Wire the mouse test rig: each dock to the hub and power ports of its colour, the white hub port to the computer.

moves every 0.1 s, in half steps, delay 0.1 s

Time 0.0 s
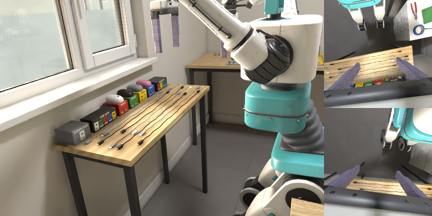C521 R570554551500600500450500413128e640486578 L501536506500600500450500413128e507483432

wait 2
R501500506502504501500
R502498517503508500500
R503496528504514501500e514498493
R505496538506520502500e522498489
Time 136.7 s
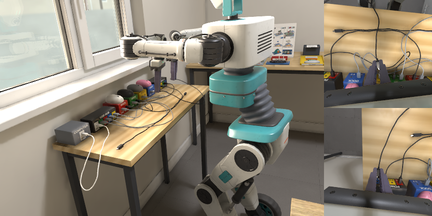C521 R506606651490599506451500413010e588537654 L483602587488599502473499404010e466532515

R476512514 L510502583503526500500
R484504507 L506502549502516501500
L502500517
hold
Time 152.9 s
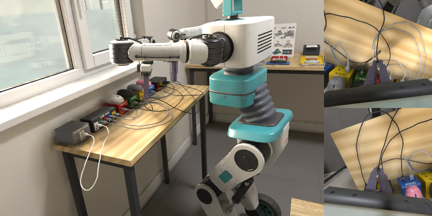C521 R505601630492599509424500435010e581534652 L470601559488599499496499400010e460531484

R478510526502468501500 L525502608501534498500e512500595
R478512526502468501500 L525504606501534498500
R481520523500466500500 L518514600502534501500
R480526518500468500500 L510524591502530501500
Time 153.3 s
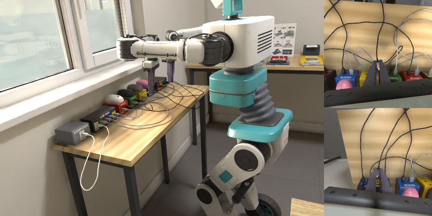C521 R501603636490599507442500418010e580535651 L475602582489599502469499405010e462532505

R481530513502478501500 L496536561502522501500
R480528512502488501500 L482542529503514500500
R477520509500494500500 L473532514503506500500
R478508508 L473514511
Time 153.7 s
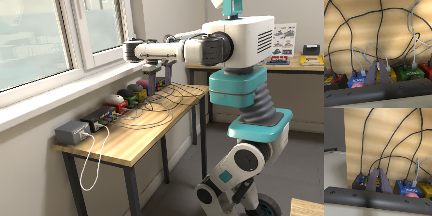C521 R496609639489599505455500411010e578538651 L473609593489599505456499410010e466536517

R486500507 L484504507
hold
R500500500
hold
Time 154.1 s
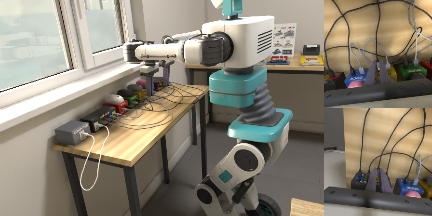C521 R494610640489599505456500410010e575539649 L470610595489599505456500410010e466538518

hold
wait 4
R495496503
R491494505 L497500500
R489496504 L495500503
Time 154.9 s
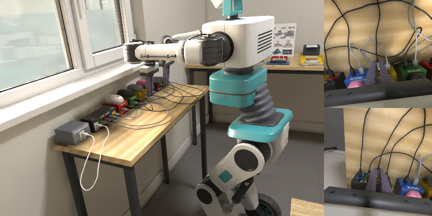C521 R493609640489599505455500411010e575539649 L470610595489599505456500410010e466538517

R488500505502500501500 L491500505502502501500
R484500507502500504500 L486500507
R482500509502500504500 L482502509502500504500
R485500509 L482504509
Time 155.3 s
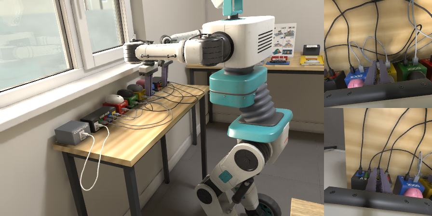C521 R491609641488599506455500411010e573539648 L469610596489599505455500411010e466538518

hold
hold
R481500510503500505500 L476504511
R473502514 L466504516505500507500
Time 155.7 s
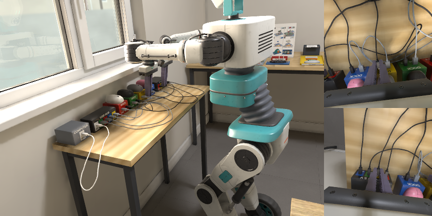C521 R491609641489599506455500410010e573539648 L469610596489599505455499411010e467538518

R469502516504500508500 L461504520e500494503
R469502516 L461504520505498509500
R468502517504500511500 L459504521507498511500
R469502516504500511500 L462504518
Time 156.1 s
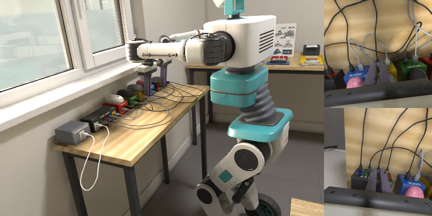C521 R490609642489599506456501410010e571539646 L467610596489599504455499411010e467537519

R478500511502500507500 L473504514508500506500
R489500507502500504500 L486502507505500504500
R496500502500500503500 L493502502502498501500
R500500500499500502500 L500502500
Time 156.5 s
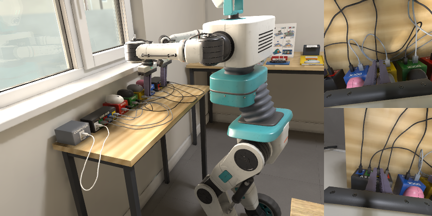C521 R490609642489599506456500410010e571539647 L467610596489599505455499411010e467537519

R501500498 L498502499502500501500
L498502499
hold
hold
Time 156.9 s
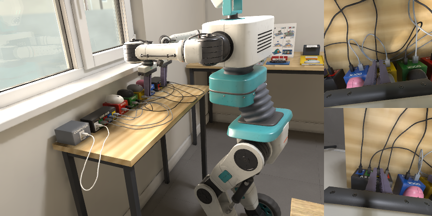C521 R490609642488599506456500410010e572539648 L467610596489599506455500411010e466537518

R501500498500500500510 L500502500498500499510
R501500498500500500508 L501502498498500499508
hold
L501502498
hold
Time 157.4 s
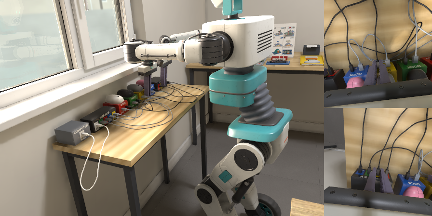C521 R490609641488599506456500410020e572539648 L468610596489599505455500411017e467537518

hold
R506484499 L504482498
R514456496 L511454493
R526432490500500500532 L523430485502500501532
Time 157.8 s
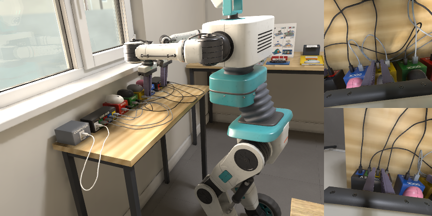C521 R490608641488599505456500410018e573538648 L468609596489599505455500411018e467537518

R540424489 L532422474e493454476
R553424489 L539424465
R560430490 L544428459
R563432490 L547430456498500499500
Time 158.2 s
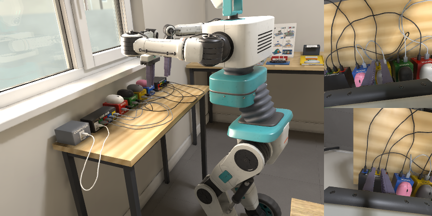C521 R499593639488599506455500410028e580531651 L474593591488599506455500411018e465528514

R564434488 L548432454
R561438488 L547436456
R557444490 L541442459
R542460493 L530460470e503472487
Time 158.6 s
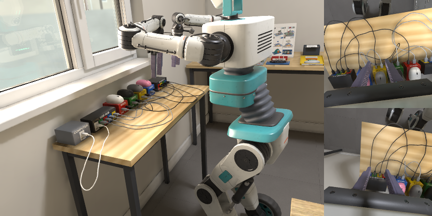C521 R512578637488599506456500410050e591526655 L485578581488599506455500411050e465521508

R518482497 L514482486
R503496500
hold
hold
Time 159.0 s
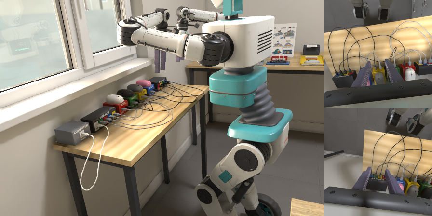C521 R518573636488599506455500410050e595524655 L489573577489599506455500411050e465517506

hold
hold
hold
hold
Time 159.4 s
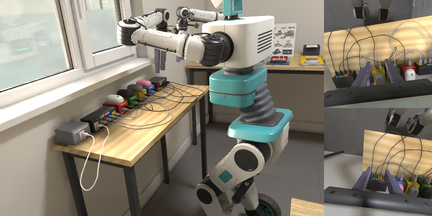C521 R518573636488599506456500410050e595524655 L489573577489599506455500411050e465517506

hold
hold
hold
hold
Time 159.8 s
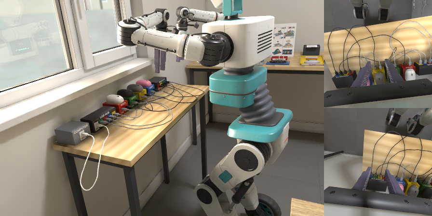C521 R518573636488599506456500410050e595524655 L489573577489599506455500411050e465517506

done
